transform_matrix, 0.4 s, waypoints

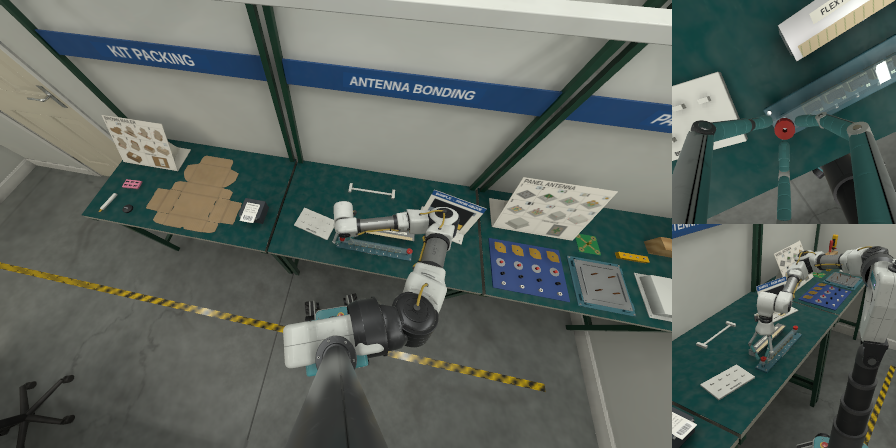R 446 -110 63, 0 0 -100, -99 -17 0, 34, tips 0 -24 199, 20 12 199, -20 12 200. Base. Camera 39 -17 1159, 41 -6 -91, -16 -99 0
matrix: 0.172 -0.985 -0.003 0.446 -0.985 -0.172 -0.002 -0.110 0.002 0.003 -1.000 0.063; gripper: 0.034; thumb: 0.000 -0.024 0.199; index: 0.020 0.012 0.199; middle: -0.020 0.012 0.200
base: 0.000 0.000 0.000

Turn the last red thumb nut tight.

matrix: 0.747 -0.664 -0.004 0.446 -0.664 -0.747 0.000 -0.110 -0.003 0.003 -1.000 0.062; gripper: 0.030; thumb: 0.000 -0.023 0.199; index: 0.019 0.012 0.199; middle: -0.020 0.011 0.200
